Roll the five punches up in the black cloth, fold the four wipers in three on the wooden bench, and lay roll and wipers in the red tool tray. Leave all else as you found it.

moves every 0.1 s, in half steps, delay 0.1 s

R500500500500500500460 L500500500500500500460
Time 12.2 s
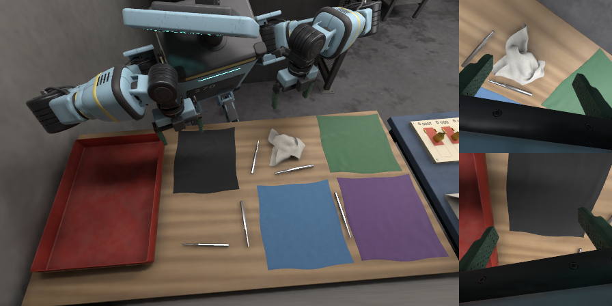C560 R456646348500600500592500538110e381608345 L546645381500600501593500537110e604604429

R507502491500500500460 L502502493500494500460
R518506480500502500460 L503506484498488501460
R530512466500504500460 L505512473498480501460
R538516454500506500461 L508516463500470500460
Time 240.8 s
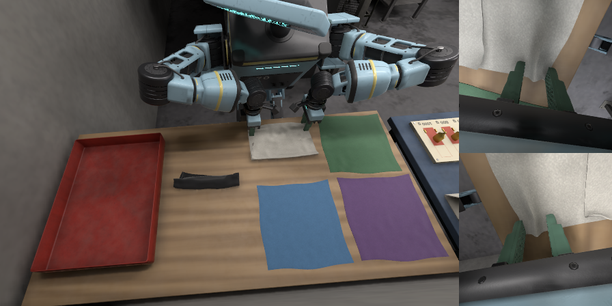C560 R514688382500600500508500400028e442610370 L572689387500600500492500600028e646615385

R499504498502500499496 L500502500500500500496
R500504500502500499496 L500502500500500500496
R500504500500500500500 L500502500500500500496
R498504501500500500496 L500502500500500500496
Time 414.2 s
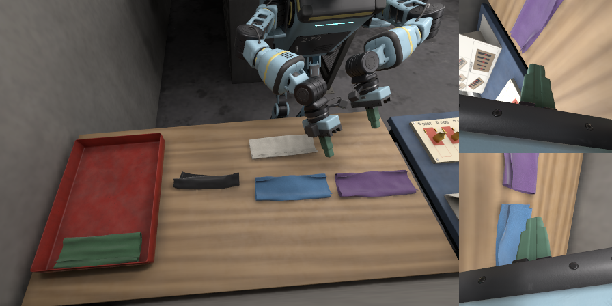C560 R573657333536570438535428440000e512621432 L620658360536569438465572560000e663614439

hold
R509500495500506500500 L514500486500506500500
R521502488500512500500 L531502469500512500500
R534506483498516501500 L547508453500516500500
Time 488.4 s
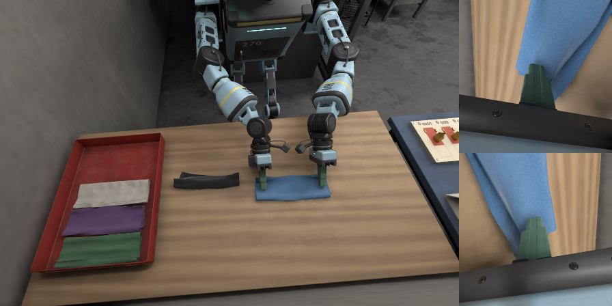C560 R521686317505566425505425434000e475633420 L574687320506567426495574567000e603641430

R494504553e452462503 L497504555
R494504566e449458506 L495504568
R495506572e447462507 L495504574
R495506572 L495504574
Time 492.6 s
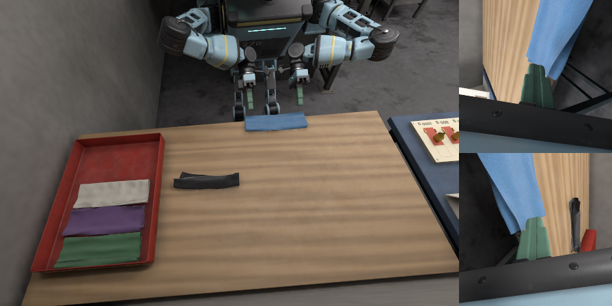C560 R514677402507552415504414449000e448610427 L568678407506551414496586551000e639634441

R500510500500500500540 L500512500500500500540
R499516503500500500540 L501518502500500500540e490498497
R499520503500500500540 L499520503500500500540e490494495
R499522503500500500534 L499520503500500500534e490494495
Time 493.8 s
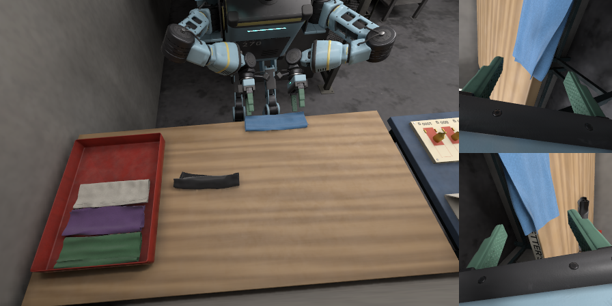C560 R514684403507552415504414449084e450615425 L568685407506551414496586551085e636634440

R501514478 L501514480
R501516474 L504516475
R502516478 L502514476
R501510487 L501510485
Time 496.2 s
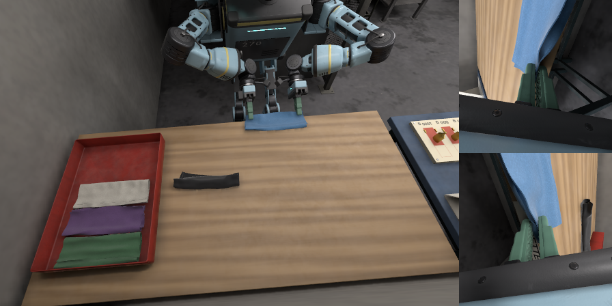C560 R515687397507552415504414449010e450618424 L568688402506551414496586551004e637636440

R501472491 L502476493
R501458485 L501460485
R501452480503500501500 L501450478502500499500
R501446474507500502500 L501446474506500500500
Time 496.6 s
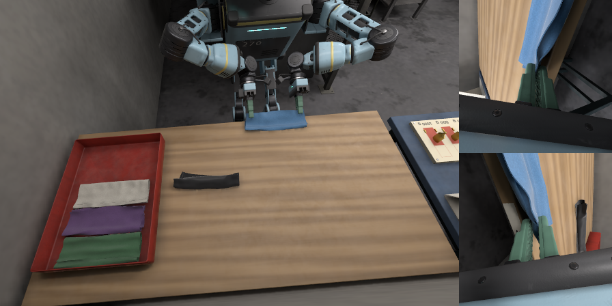C560 R515682395507552415504414449010e448613426 L568683400506552415496586551004e638632441

R502448470509500501500 L502448470509500501500e510456509
R502450470506500500500e482464521 L503448467
R502450470504500500500 L503448469504500500500
R503448469e481490511 L503448469504500500500
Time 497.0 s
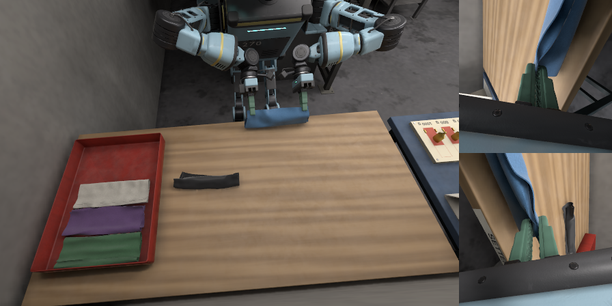C560 R515671389506556417504417444010e444605430 L568672394506556417496583555004e640624443

R503448469502500499500e484500508 L502448470
R502450470502500499500e487488511 L502450470502500499500
R502450470502500499500e494480513 L502450470
R503454473e497484510 L502454471503500501500
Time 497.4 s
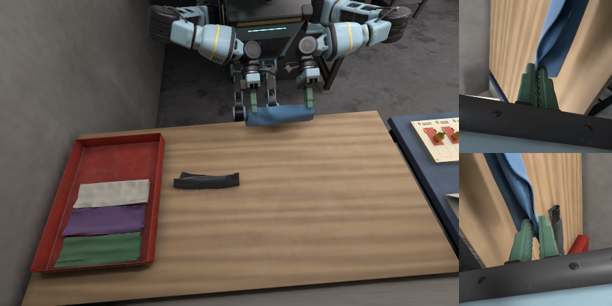C560 R516660383506558419504418442010e440602433 L569661387506558419496582558004e641617445

R502460478e494502502 L502460476
R501470480e495510498 L503470480
R501480485e497510497 L501478487
R500490494500500500500e499506498 L500488494
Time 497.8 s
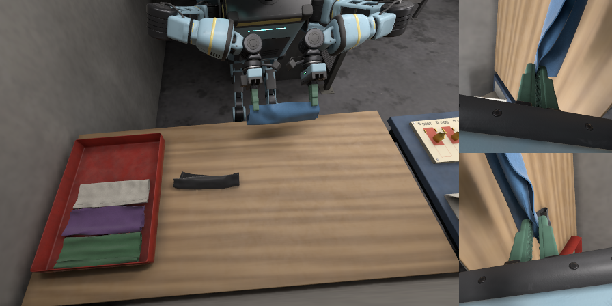C560 R516651378506558419504419442010e439602434 L570652381506559419495581559004e640614446

hold
R500500500
hold
hold
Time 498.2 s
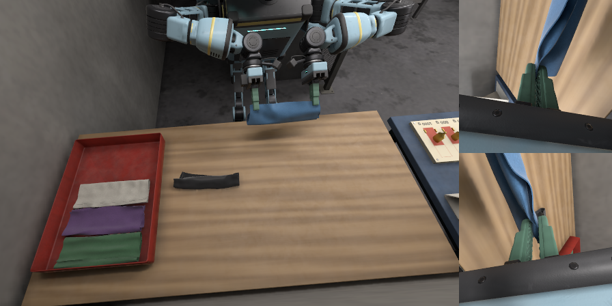C560 R516649377506558419504419442010e439602434 L570650381506559419495581559004e640613446

R500500500
hold
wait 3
B501499499
B503496495
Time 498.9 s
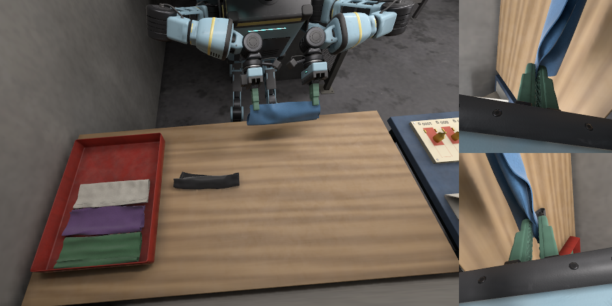C560 R516649377506558419504419442010e439602434 L570650381506559419495581559004e640613446

B507492488
B512486481
B517480473
B521475467
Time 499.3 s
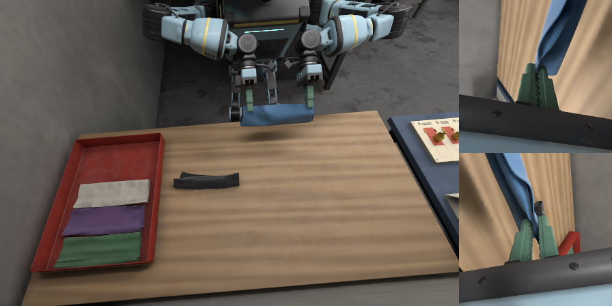C560 R509649374503558419503419442010e433602434 L562650377503559419497581559004e634613439

B524471461
B526468457
B528465453
B529464451
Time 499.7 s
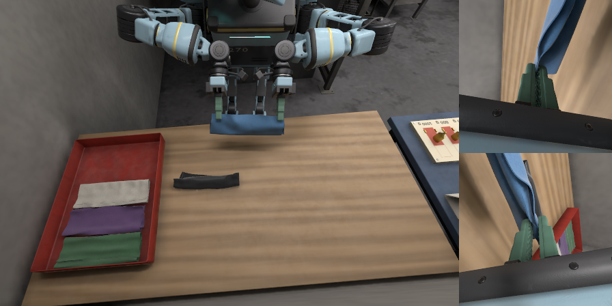C560 R479649367494558419496419442010e411602435 L532651363494559419504581559004e612613417

B529463450
B529463451
B528465452
B527467455
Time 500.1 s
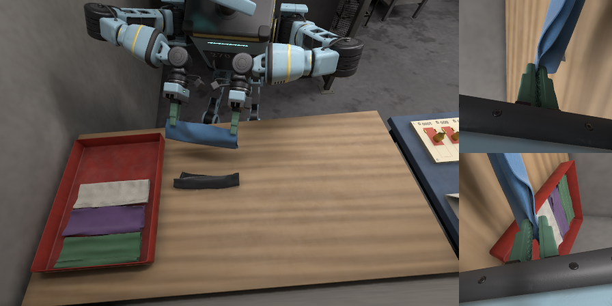C560 R440649363482558421487419443010e382602441 L492651351482559421513581557004e578613393

B524470460
B521474465
B518479470
B514484477
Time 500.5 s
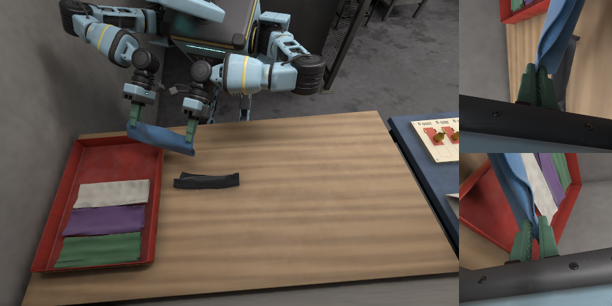C560 R407650364472559424480419445010e360602449 L457651346472559424520581555004e548613376

B509489485
B504495493
hold
hold
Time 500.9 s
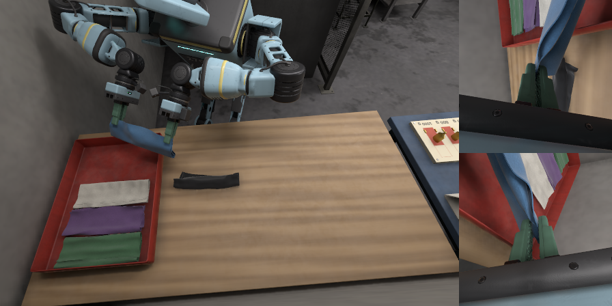C560 R393650366469559425477419446010e351602453 L442651345468559426523581554004e536613371

hold
hold
hold
hold
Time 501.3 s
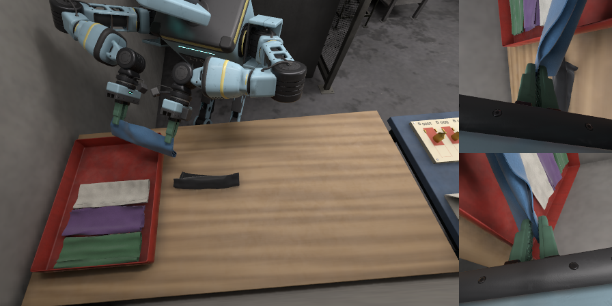C560 R394649366468558425477419446010e352602452 L443650345468559426523581554004e536613371

hold
R497500480500496500500 L499500485500496500500
R493500458500492500500 L497500469500494500500
R485502437498490501500 L492502456498490501500
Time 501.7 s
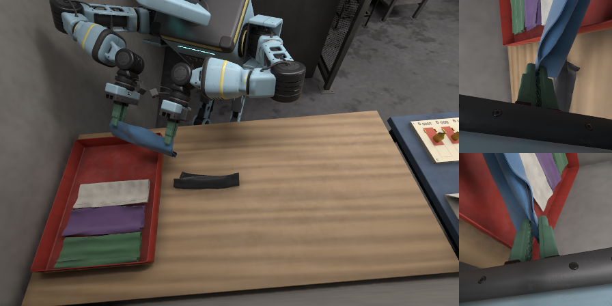C560 R394649363470559425478419446010e352603452 L443650343470559425521581555004e536613371

R481500426498488501500 L490502448498486501500
R477502421498486501500e506516483 L487500447498486501500
R473500422496484501500e507512485 L482500451496486501500
R471502428496484501500 L479500454496484501500
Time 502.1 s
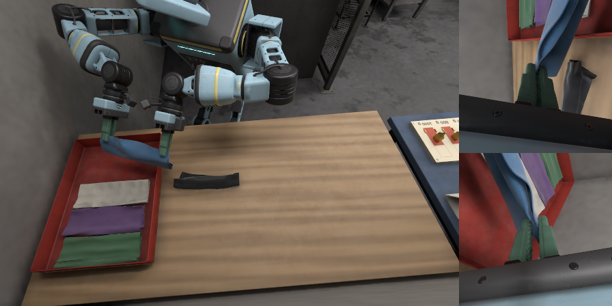C560 R389650347477558422484418445010e353606448 L441651332477558422516582556004e531614370

R471500432496484501500 L476502458497484499500
R468502435497484499500 L472504464497486499500
R462500437497484499500 L467502468496486501500
R449502438496482501500 L455502472496482501500
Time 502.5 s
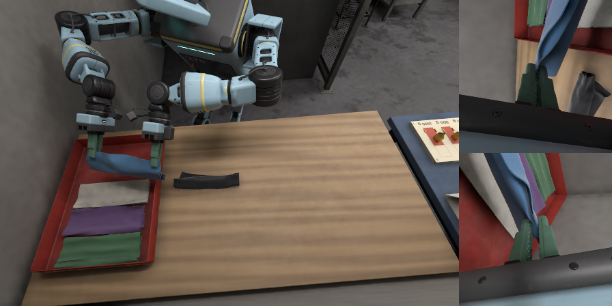C560 R382650332486556419490417445010e354611445 L435651323486556418509583555004e521616370

R441502439496480501500 L444502476496480501500
R437504444496480500500 L439504480496482500500
R438506448496482500500 L440504482496484500500
R442506451496484500500 L443506483496484501500
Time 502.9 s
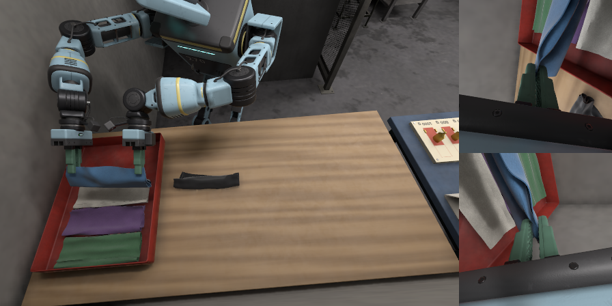C560 R369651319498554416498416446010e355617441 L423652318498554416502584554004e503618373

R449506453496486501500 L446508481496486501500
R461514459496490501500 L463514480496490500500
R479522467496494501500 L480520480496494500500
R493534475496498501500 L492534479
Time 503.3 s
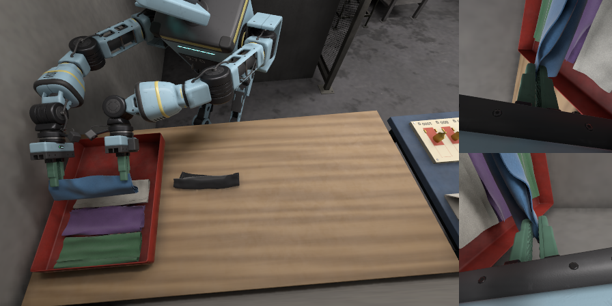C560 R360654310506552415503415448010e360627434 L413655313506552415497585552004e485622380

R499550481496500501500 L499550481498500501500
R501554487 L501556487498500501500
R500546489 L501546491
R500528496 L499526496498500501500
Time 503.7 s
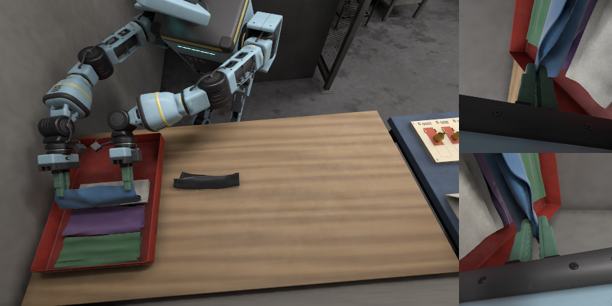C560 R359664306506550414504414450010e365635430 L413665310507550414496586550004e482629381

L499510498
hold
hold
hold
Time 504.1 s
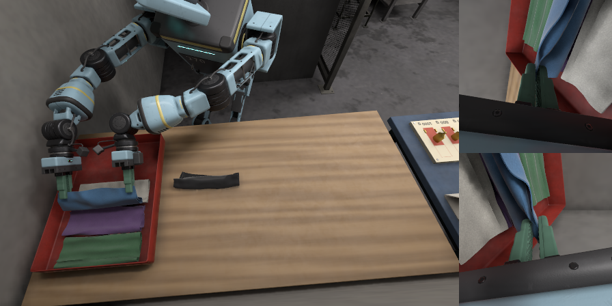C560 R359666306506550414504414450010e366637429 L413667309507550414496587550004e482631381

hold
hold
R502498499 L503500501
hold
R502500499 L502500499
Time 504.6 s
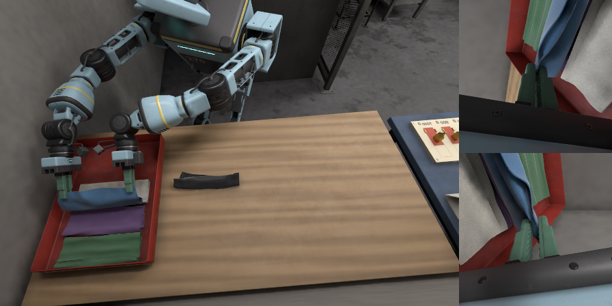C560 R360666305506550414504414450010e366637429 L413667310507550414496587550004e482631381

hold
hold
R503510501 L502508499502502499500
R503520503504502500500 L503518501504502500500
R501524504509502501500 L503524501509500501500
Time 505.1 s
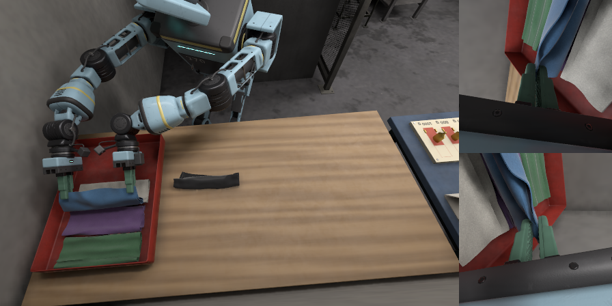C560 R360668306506551414504414449010e366637429 L413669309506551414496586551004e482631381

R503520508509500501500 L502524506511500500500
R501518519511500500500 L500520517511502500500
R498514530511502500500 L498514530509502501500
R497512537511502500500 L498512535511500500500
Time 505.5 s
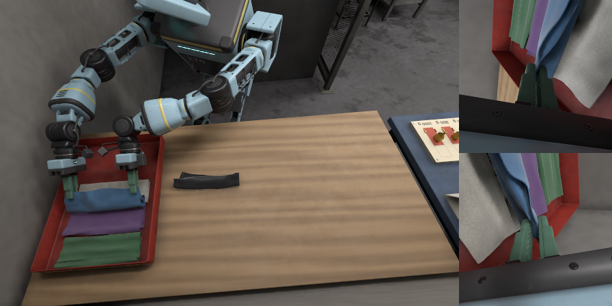C560 R360672308505557418504418443010e366637429 L413673312505557418496582557004e483632380

R497516537511500500500 L499514532513500500500
R497518531513500500500 L498518529513500501500
R499520526513500500500 L499520526511500502500
R501520519511500500500 L499522520511500500500
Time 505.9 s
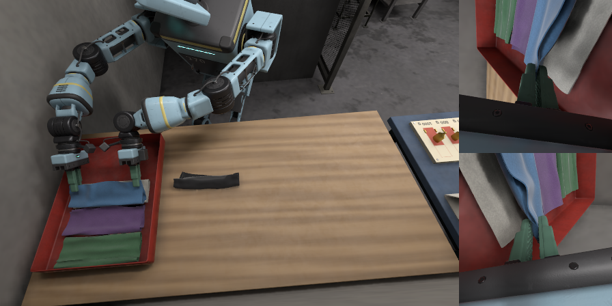C560 R360675316504564423504423436010e359634434 L413677319504564423496577564004e485632379

R499520515509500501500 L499522513511500500500
R499520509509500501500 L499518509
R500516504506500500500 L500514504504500500500
R501508502 L501510502
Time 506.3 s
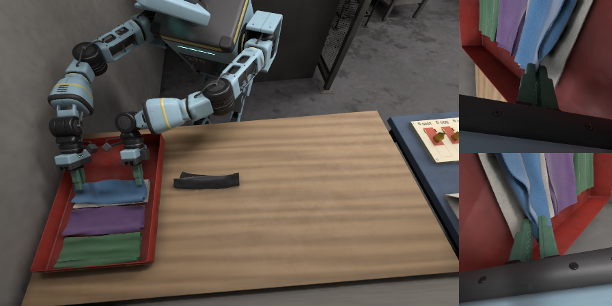C560 R359680319504569428504428431010e358634435 L413681322504569427496573568004e485634379

hold
hold
hold
R500502504500504500500e497484503 L500500500500504500500
R500502511500506500500e490484508 L500500500500506500500
